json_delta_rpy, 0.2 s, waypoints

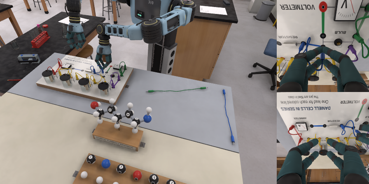R 518 -212 1047, 28 13 -95, -40 92 0, 19, tips 19 -18 131, 19 17 131, -19 18 131, -19 -19 131. L 458 -53 945, 29 12 -95, -40 92 0, 0, tips 19 5 131, 19 -6 131, -19 -10 131, -19 7 131. Base. Camera 980 673 1585, -54 -46 -70, -66 75 2

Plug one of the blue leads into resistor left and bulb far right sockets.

{"right": {"position": {"x": 0.0, "y": 0.0, "z": -0.1}, "grip": 0.18, "thumb": {"thumb_x": 0.0, "thumb_y": -0.3, "thumb_z": -0.6}, "index": {"index_x": 0.0, "index_y": 0.6, "index_z": -0.2}, "middle": {"middle_x": 0.0, "middle_y": -0.1, "middle_z": 0.0}, "ring": {"ring_x": 0.0, "ring_y": 0.4, "ring_z": 0.5}}, "left": {"position": {"x": 0.0, "y": 0.4, "z": -11.4}, "thumb": {"thumb_x": 0.0, "thumb_y": -11.3, "thumb_z": -5.4}, "index": {"index_x": 0.0, "index_y": 19.3, "index_z": -10.5}, "middle": {"middle_x": 0.0, "middle_y": 19.5, "middle_z": -10.0}, "ring": {"ring_x": 0.0, "ring_y": -18.8, "ring_z": -10.1}}}
